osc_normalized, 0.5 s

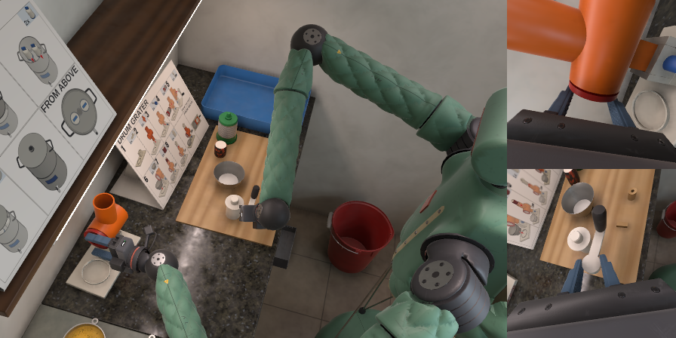R 611 31 113, 44 -43 -79, -81 -56 -15, 31. L 943 351 139, 99 6 -14, -14 -1 -99, 60. Camera 356 923 1389, 19 -63 -76, -91 -40 10

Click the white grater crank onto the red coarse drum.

[0.350, 0.416, 0.347, 0.525, -0.057, 0.017, 0.69, 0.004, -0.033, 0.003, 0.000, 0.000, 0.000, -0.09]
